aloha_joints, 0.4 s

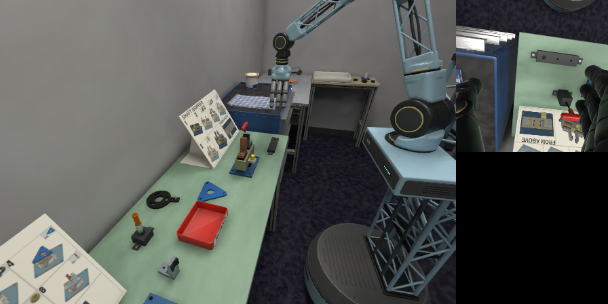R joints 56 21 26 108 -11 54 -111, 553 -340 1106, 0 0 -100, 6 100 0, 152, tips 0 -89 176, 30 86 179, 0 86 179, -30 86 179. Torso joints 530. Camera 573 858 1511, 19 -82 -53, -98 -20 -4
[0.980, 0.368, 0.461, 1.883, -0.199, 0.935, -1.942, 0.99, 0.000, -0.089, 0.176, 0.030, 0.086, 0.179, 0.000, 0.086, 0.179, -0.030, 0.086, 0.179, 0.530]

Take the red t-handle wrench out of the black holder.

[0.796, 0.414, 0.357, 1.849, -0.157, 0.882, -1.370, 0.80, 0.000, -0.075, 0.176, 0.030, 0.069, 0.178, 0.000, 0.069, 0.178, -0.030, 0.069, 0.178, 0.530]
